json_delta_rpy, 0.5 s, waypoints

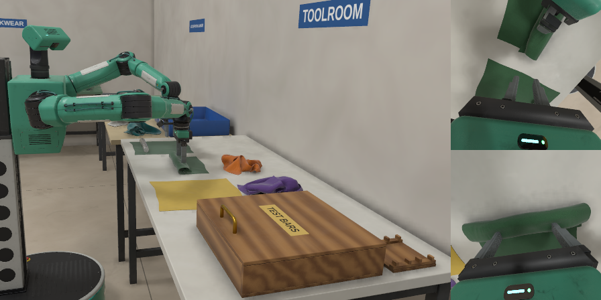R 615 -204 890, 0 0 -100, 5 100 0, 110. L 604 -32 953, 1 0 -100, -96 -27 0, 31. Base. Camera 200 -1978 1378, 32 92 -24, 95 -32 4

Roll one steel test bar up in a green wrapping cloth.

{"right": {"position": {"x": 11.3, "y": -1.2, "z": -5.0}, "rotation": {"roll": 0.2, "pitch": -0.2, "yaw": 0.0}}, "left": {"position": {"x": 0.4, "y": -0.2, "z": -0.2}}, "base": {"forward": 0.1, "left": -0.1, "turn_left": 0.0}}
